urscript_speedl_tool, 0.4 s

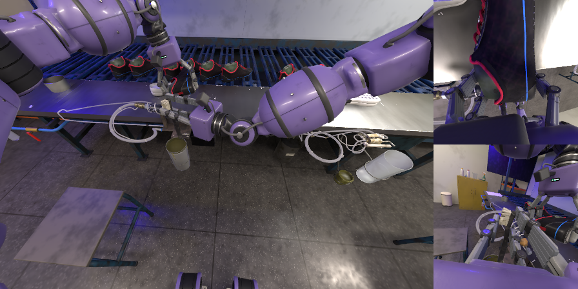R -146 281 378, -89 6 46, 46 0 89, 29. L -137 306 541, 25 97 2, 96 -25 13, 100. Camera 423, 0 77 64, 100 0 0

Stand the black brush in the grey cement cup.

speedl(in_tool([-0.003, -0.026, 0.020, 0.00, 0.09, 0.00]), a=5) # right
rq_move(255) # right
speedl(in_tool([0.000, 0.000, 0.000, 0.00, 0.00, 0.00]), a=5) # left
rq_move(75) # left
